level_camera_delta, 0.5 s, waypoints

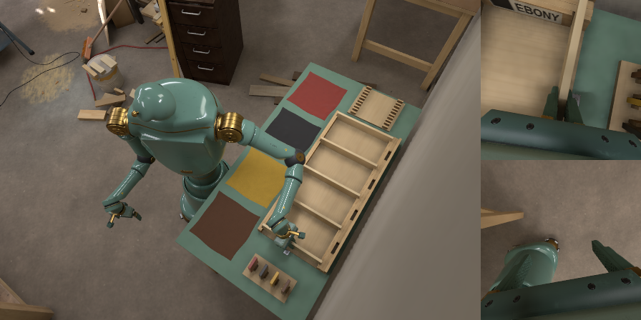R -748 1675 547, 0 100 0, -99 0 12, 110. L 88 1558 357, 31 92 -22, -58 0 -82, 11. Base. Camera 2396, -8 89 45, 100 9 0

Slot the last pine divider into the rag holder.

R500500500 L499509500500500500489 B500500500
